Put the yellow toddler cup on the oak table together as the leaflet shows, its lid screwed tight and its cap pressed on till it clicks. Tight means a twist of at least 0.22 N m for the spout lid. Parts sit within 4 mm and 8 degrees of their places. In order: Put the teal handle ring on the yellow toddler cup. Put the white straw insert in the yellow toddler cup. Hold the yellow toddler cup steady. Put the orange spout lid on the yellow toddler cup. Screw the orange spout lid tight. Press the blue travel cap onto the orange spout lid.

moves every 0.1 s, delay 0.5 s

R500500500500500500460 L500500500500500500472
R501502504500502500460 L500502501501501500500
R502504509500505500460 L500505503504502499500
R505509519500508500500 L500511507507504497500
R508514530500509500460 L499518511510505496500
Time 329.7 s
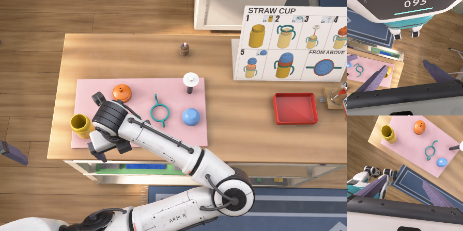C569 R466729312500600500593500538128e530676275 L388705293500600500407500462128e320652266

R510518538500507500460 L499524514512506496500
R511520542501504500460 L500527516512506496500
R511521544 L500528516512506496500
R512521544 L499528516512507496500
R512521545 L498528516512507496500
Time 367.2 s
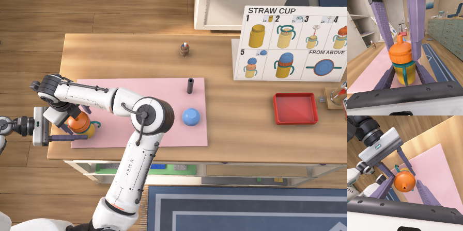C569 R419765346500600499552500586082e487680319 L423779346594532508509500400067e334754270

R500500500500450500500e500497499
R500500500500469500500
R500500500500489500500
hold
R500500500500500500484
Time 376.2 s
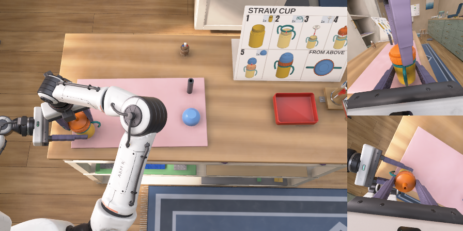C569 R419766346500600500597500525071e482671317 L423779346594532508509500400067e334754270

R500500500500534499500e500501500
R500500501500520500500e503506502
R500500501500514500500
R501500501500514500500
R500500501500515500500
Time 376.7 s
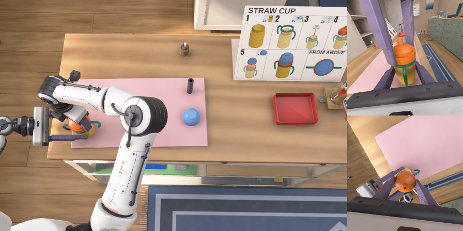C569 R419766346500600500578500437071e482671316 L423779346594532508509500400067e334754270

R500500501500514499500
R500500500500499500500 L500500500500500500500
hold
hold
hold
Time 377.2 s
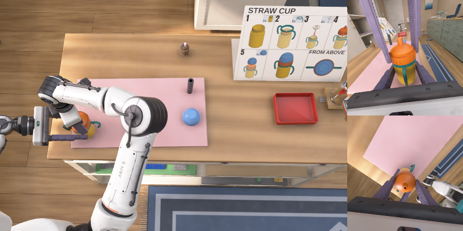C569 R419766346500600500545500411071e483671317 L423779346594532507508499400067e334754270

hold
R501500500500497500513
hold
hold
R500500500500499500500
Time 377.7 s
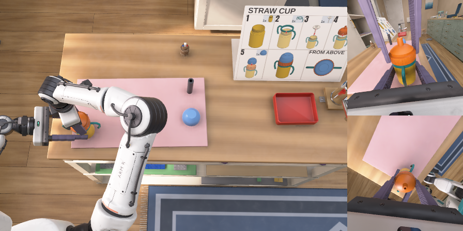C569 R419766346500600500540500408071e482671316 L423779346594533508508500400066e334754270

R499499500
R499493500
R500485500500500500508
R501473500
R504462500
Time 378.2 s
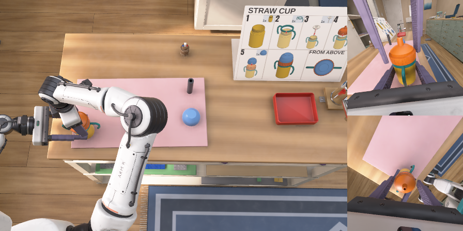C569 R419766346500600500542500409084e483671316 L423779346594532506507499400066e334753271

R513465502
R523475504
R536488506
R546496507e537515488
R552500508
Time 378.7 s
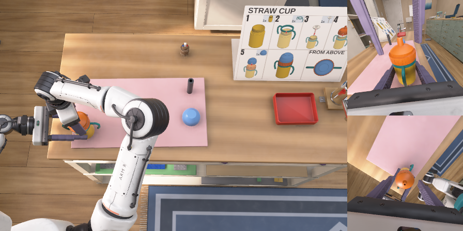C569 R419760346500600500542500409092e484669314 L423779346594533506507499400066e334753271

R553501508
R553501508
R553500508
R554500508
R554501509
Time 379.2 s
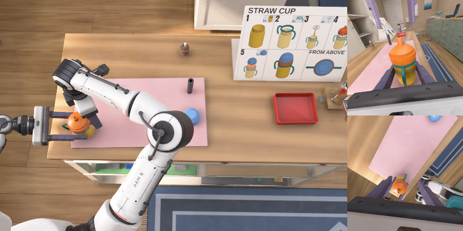C569 R437748348499600500542500409092e497670307 L423779346594533506507499400066e334753271

R554501509
R554500509
R554500509
R554500509
R554500508
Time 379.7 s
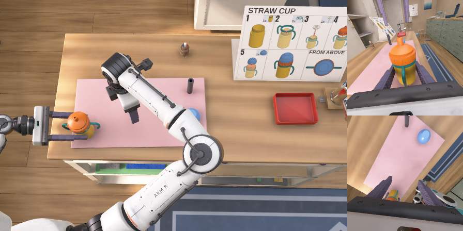C569 R467748352499600500542500409092e516682297 L423779346594533506507499400066e334753271

R553501508
R547508508
R539518507
R527531504
R515543502
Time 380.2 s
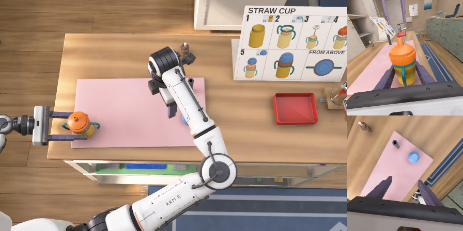C569 R496748356498600500542500409092e525697290 L423779346594533506507499400066e334753271

R506549502e502523496
R502548501e502515495
R501536500
R500522500
R500510501
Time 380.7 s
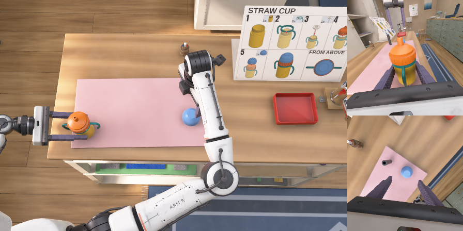C569 R516759359499600499542500409092e528707287 L423779346594533506507499400066e334753271

hold
hold
hold
R499503497501500500486
R500506494
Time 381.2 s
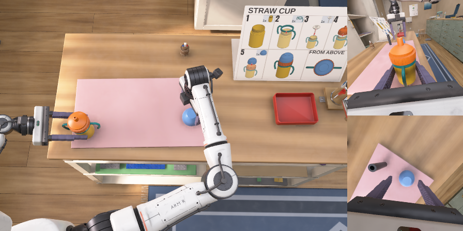C569 R517777359500600499542500409092e528715285 L423779346594533506507499400066e334753271

R501511495
R500516498
R500518499
R500517499
R500513500
R500508500
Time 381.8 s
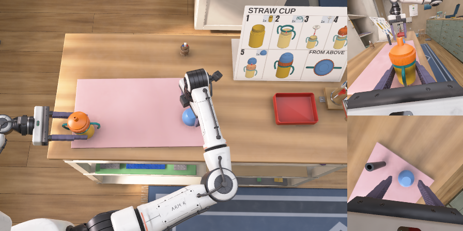C569 R517779358500600501542501409088e529720284 L423779346594533506507499400066e334753271

hold
R500501500
R500500501500500499476
hold
R500499500500500500500
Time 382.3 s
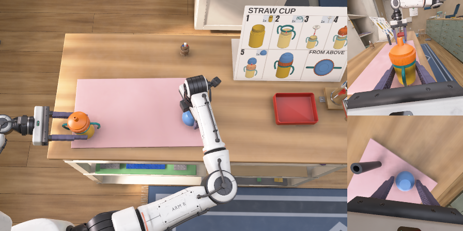C569 R517788357500600500542500409078e529722283 L423779346594533506507499400066e334753271

hold
hold
hold
hold
hold
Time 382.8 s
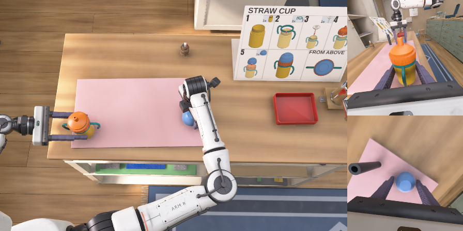C569 R517789357501600500542500409077e529721283 L423779346594532506507499400066e334753271

R500493500500500500493
R500483500500500500504
R500469500
R500457500
R500449500
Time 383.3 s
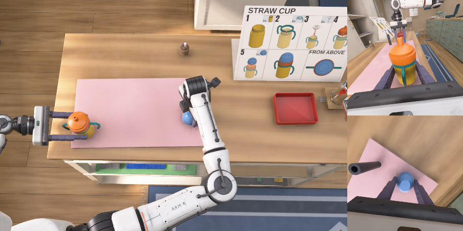C569 R517789357500600500542500409059e529722283 L423779346594532506507499400066e334753271

R500447500
R498449499
R494454499
R483466498
R471480496
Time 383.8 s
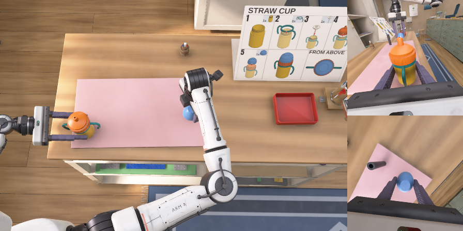C569 R517773357500600501542501409058e529720283 L423779346594532506507499400066e334753271

R460491494
R451497494
R447500493
R446501493e492478508
R446500493
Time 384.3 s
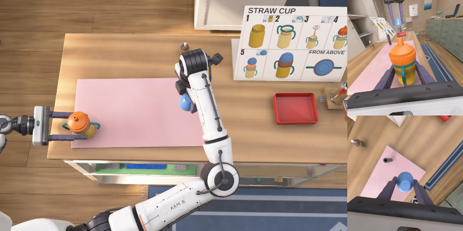C569 R511749357501600500542500409059e528708287 L423779346594532506507499400066e334753271

R446500493
R445500493
R445500493
R445500493
R446500494e471478518
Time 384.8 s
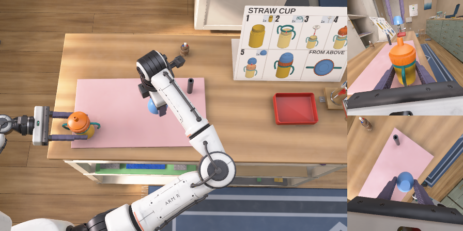C569 R487748354502600500542499409059e525695291 L423779346594532506507499400066e334753271

R446500494e468481519
R445500494
R445500494
R448503494
R456512495
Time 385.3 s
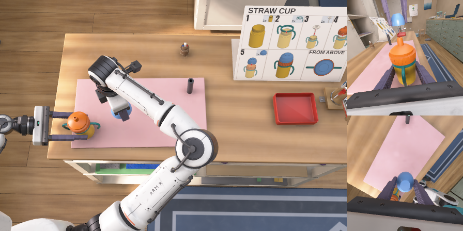C569 R455748350502600500542499409059e512678299 L423779346594532506507499400066e334753271

R466521496
R480522498
R491518500
R497510501
R499504501500500501490
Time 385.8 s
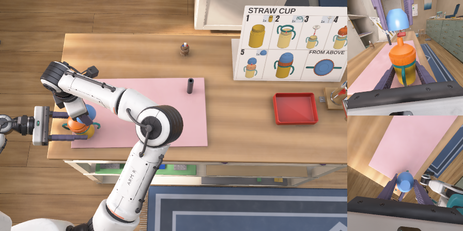C569 R426749346502600500542499409059e491667310 L423779346594532506507499400066e334753271

R500500500500500500490
R500500500500500500490
hold
hold
hold
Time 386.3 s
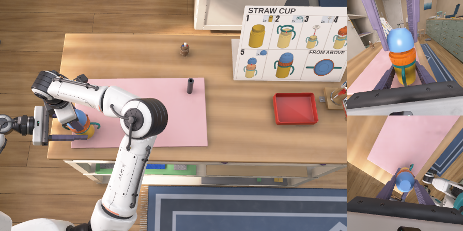C569 R419758346501600500542500409063e483668314 L423779346594533506507499400066e334753271

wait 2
R500501500
R500503500
R500505500
R500505500
R500504500
R500503500
R501503500
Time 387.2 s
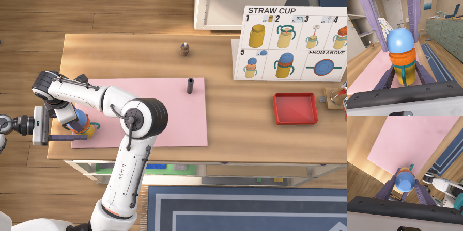C569 R419758346500600500542500409067e483668314 L423779346594532506507499400066e334753271

R501504500e501504502
R500504500e500504503
R500505500e499502502
R500506501e499502501
R500508500e499503502
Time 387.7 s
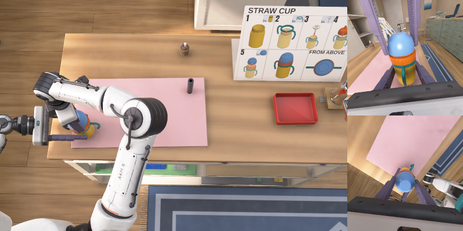C569 R418761346500600500542500409067e483669315 L423779346594533506507499400066e334753271

R500509501e499503502
R500510501e499503502
R500501501500500500500 L500501501500500500500
hold
hold
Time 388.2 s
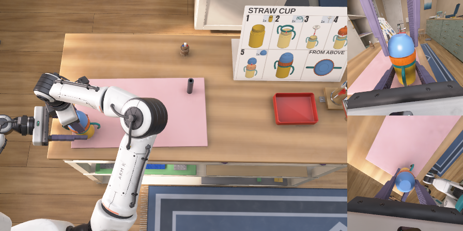C569 R419761345500600500542500409067e483670315 L423779346594533506507500400066e334753271

hold
hold
hold
R500500500
R500499500
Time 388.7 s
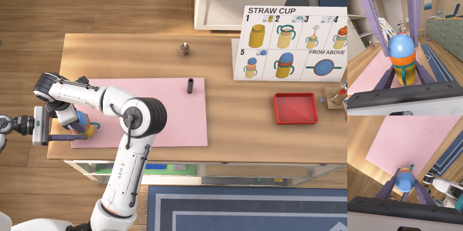C569 R419761346501600500542499409067e482670315 L423779346594532506507500400066e334753271

R500500501
R500501501500500500517
hold
hold
R500501500
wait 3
R500495500 L500501500500500500534
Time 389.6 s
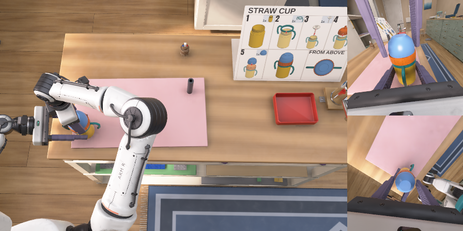C569 R419762346501600500542500409077e482670315 L423779346594532506507500400066e334753271

R500488500500500500516
R500477500
R500467500e506496495
R500459500e508498496 L499500500
R500456500e504493494 L497498500
R500460500e500489492 L489496499
